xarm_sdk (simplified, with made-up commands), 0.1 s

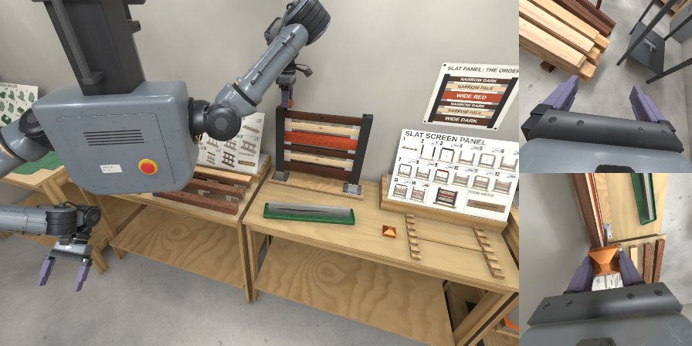R 422 -477 425, 0 0 -100, -93 38 0, 46. L -190 273 131, -78 22 -59, 11 97 22, 94. Base. Camera -659 -335 840, 81 -1 -58, -4 -100 -4
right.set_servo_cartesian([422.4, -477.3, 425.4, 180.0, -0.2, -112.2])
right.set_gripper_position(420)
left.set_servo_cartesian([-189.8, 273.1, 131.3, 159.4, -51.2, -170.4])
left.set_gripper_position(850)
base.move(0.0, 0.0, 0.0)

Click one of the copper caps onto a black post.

right.set_servo_cartesian([445.4, -459.5, 425.6, 180.2, 0.0, -112.2])
right.set_gripper_position(344)
left.set_servo_cartesian([-190.0, 273.0, 131.3, 159.4, -51.3, -170.4])
